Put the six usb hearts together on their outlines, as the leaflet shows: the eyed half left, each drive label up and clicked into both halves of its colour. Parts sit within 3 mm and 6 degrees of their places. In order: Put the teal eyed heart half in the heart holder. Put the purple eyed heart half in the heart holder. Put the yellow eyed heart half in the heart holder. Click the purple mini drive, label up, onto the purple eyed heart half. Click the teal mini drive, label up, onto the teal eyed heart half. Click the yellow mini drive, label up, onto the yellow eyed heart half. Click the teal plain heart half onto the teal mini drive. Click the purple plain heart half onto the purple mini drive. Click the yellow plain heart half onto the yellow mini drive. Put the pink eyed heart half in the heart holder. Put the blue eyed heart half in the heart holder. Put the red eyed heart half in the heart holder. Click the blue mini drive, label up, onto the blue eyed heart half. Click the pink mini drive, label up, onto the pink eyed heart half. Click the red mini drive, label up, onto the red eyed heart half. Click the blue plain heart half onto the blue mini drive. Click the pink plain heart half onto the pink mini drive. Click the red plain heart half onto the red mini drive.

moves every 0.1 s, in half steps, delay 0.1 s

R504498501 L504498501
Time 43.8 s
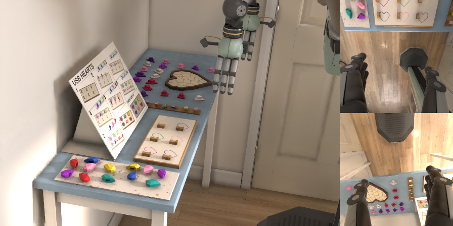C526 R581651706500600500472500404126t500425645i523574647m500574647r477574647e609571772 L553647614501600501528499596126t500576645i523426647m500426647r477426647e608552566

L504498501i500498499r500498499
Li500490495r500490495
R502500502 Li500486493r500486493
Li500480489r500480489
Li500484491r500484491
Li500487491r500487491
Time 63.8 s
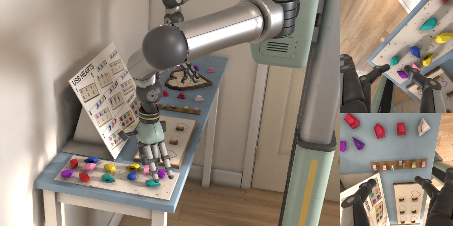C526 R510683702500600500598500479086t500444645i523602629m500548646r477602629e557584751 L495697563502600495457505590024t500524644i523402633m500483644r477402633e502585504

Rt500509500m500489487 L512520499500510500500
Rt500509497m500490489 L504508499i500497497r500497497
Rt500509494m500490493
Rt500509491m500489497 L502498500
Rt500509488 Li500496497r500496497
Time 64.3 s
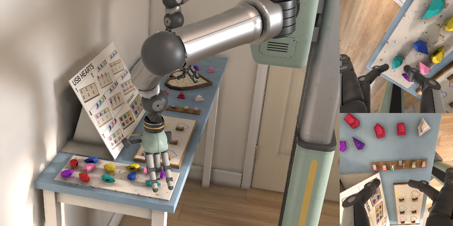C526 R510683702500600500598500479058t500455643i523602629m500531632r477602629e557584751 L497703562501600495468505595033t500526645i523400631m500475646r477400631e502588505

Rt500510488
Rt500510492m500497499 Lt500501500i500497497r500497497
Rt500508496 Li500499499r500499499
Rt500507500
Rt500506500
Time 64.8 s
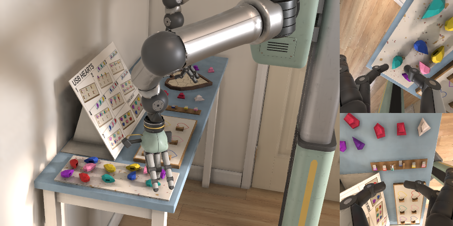C526 R510683702500600500598500479034t500470628i523602629m500522630r477602629e557584751 L498703562501600495468505594034t500526645i523397629m500475646r477397629e502588505

Rm500499499
Rt500501500m500499500 L502500500
L500508500500502500500
Rt500503499i500497502m500493498r500497502 L500520500
Rt500501500i500501500m500500501r500501500 L500526500
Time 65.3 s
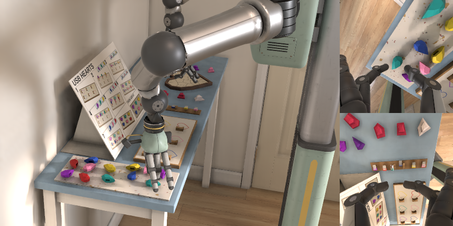C526 R510683702500600500598500479029t500475629i523602629m500521630r477602629e557584751 L497704562501600495468505595034t500527645i523397629m500475646r477397629e502589505

Rt500502499i500501500m500498499r500501500 L500528500
Rt500501500m500504501 L502520500
L502512500
hold
Ri500501499r500501499
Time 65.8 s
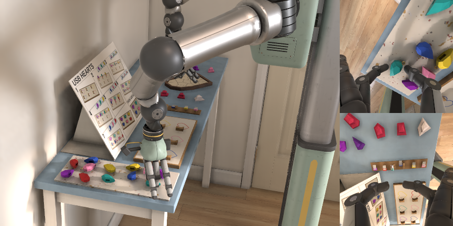C526 R510683702500600500598500479026t500477629i523602630m500520630r477602630e557584751 L497710563501600495469505595033t500526644i523397629m500475646r477397629e501592507

Lt500501501
hold
Ri500502498r500502498
Lt500502501
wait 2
L502500498t500498500m500503500
L502496498t500496500m500504500
Lm500504500
Lt500495500m500504500
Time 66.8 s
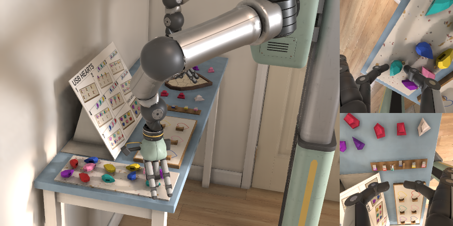C526 R510683702500600500598500479027t500477628i523601631m500522630r477601631e557584751 L497710563501600495469505595030t500525645i523397629m500477646r477397629e501592507

Lt500496500m500504500
Lt500496500m500504500
Lt500499499i500501501m500503499r500501501
Lt500495498i500504504m500509497r500504504
Lt500491496i500506505m500515494r500506505
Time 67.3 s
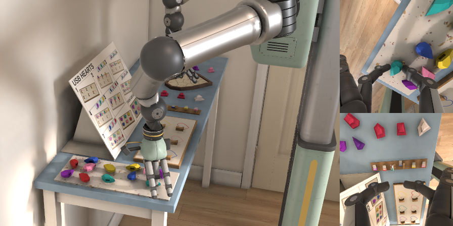C526 R510683702500600500598500479027t500477628i523601631m500522630r477601631e557584751 L497709563501600495468505595024t500521645i523397629m500480647r477397629e501592507

Lt500490496i500506505m500515494r500506505
Lt500490497i500506505m500515495r500506505
Li500506505r500506505
L502498500i500506505r500506505
L502492500i500506504r500506504
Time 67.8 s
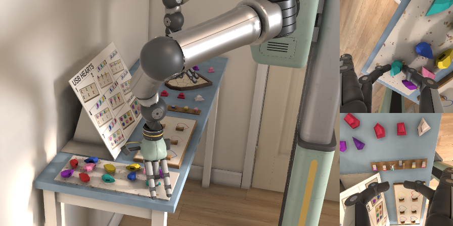C526 R510683702500600500598500479027t500477628i523601631m500522630r477601631e557584751 L497709563501600495468505595021t500520644i523405635m500481646r477405635e501592507

L502482500
L503470503500498500500i500503502r500503502
L503464512i500504503r500504503
L501462533500496500500
L504464554500494498500i500502501r500502501e466488549
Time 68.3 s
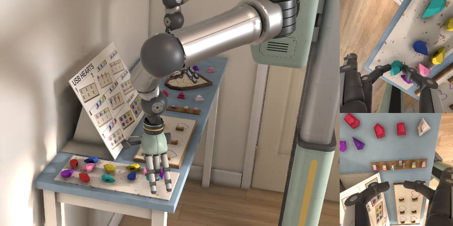C526 R510683702500600500598500479027t500477628i523601631m500522630r477601631e557584751 L497704564501600495468505594021t500520644i523411640m500481646r477411640e501589506

L506472579498490498500i500499499r500499499e452494577
L505480601498488500500e447504600
L505488612498488500500
L508492615498486498500
L508496615498486498500
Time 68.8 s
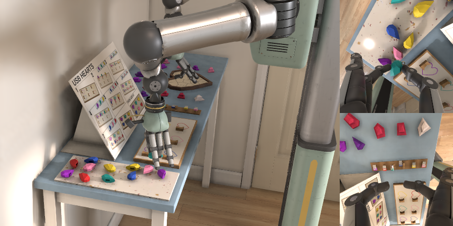C526 R510683702500600500598500479027t500477628i523601631m500522630r477601631e557584751 L498697586503600494459507591021t500520644i523416643m500481646r477416643e489589527

L510500617498486500500e477510624
L510502615498486500500e484492629
L506506614500486500500e496498624
L505512601500488500500
L508516587500490500500
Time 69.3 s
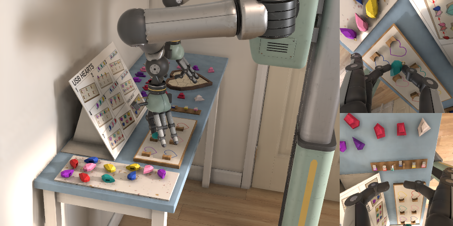C526 R510683703500600500598500479027t500477628i523601631m500522630r477601631e557584751 L500698618504600492447509584021t500520644i523416643m500481646r477416643e484590561

L506520562500494500500
L503520538500496500500
L502518518
L501512504
L502506498
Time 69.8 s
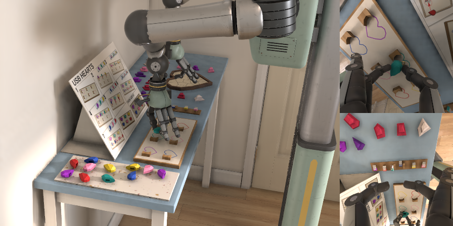C526 R510683703500600500598500479027t500477628i523601631m500522630r477601631e557584751 L501703635506599491442510581021t500520644i523416643m500481646r477416643e487596577

hold
hold
hold
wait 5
L501498496
hold
